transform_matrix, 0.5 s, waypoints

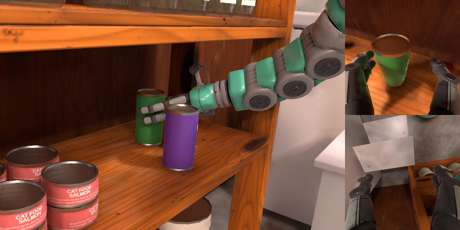R 642 -184 809, 0 0 -100, -22 98 0, 126, tips 0 -75 146, 12 74 147, -12 74 147. L 934 238 600, 74 59 -34, 62 -78 0, 121, tips 0 70 146, 12 -68 147, -12 -68 147. Camera 234 715 830, 77 -58 -28, -58 -81 7
right matrix: -0.976 -0.217 0.000 0.642 -0.217 0.976 0.000 -0.184 0.000 0.000 -1.000 0.809; gripper: 0.126; thumb: 0.000 -0.075 0.146; index: 0.012 0.074 0.147; middle: -0.012 0.074 0.147
left matrix: 0.262 0.622 0.738 0.934 0.211 -0.783 0.586 0.238 0.942 0.003 -0.336 0.600; gripper: 0.121; thumb: 0.000 0.070 0.146; index: 0.012 -0.068 0.147; middle: -0.012 -0.068 0.147

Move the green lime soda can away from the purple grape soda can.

left matrix: 0.304 0.522 0.797 0.870 0.188 -0.853 0.487 0.164 0.934 0.002 -0.358 0.612; gripper: 0.120; thumb: 0.000 0.069 0.146; index: 0.012 -0.067 0.146; middle: -0.012 -0.069 0.146
